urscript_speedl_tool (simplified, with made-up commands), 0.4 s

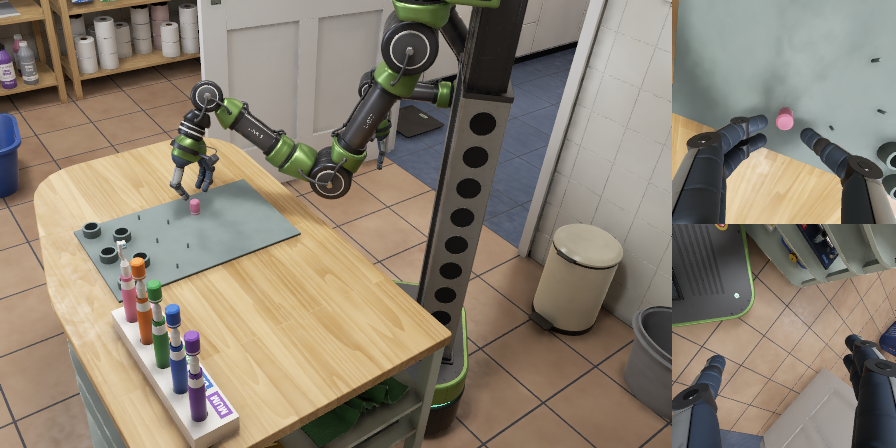R 140 1047 1795, -36 93 4, -92 -36 11, 126, tips 0 -75 146, 12 74 147, -12 74 147. L -290 908 1348, 3 100 4, -59 5 -81, 36, tips 0 27 145, 12 -26 146, -12 -26 147. Base. Camera 1806, 4 59 81, 100 -6 0

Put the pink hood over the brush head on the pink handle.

right: speedl(in_tool([0.000, 0.000, 0.000, 0.00, 0.00, 0.00]), a=5)
right: rq_move(0)
right: set_thumb([0.000, 0.000, 0.000])
right: set_index([0.000, 0.000, 0.000])
right: set_middle([0.000, 0.000, 0.000])
left: speedl(in_tool([0.001, 0.001, 0.013, 0.00, 0.00, 0.00]), a=5)
left: rq_move(192)
left: set_thumb([0.000, -0.010, 0.000])
left: set_index([0.000, 0.009, 0.000])
left: set_middle([0.000, 0.012, 0.000])
set_base([0.000, 0.000, 0.000])
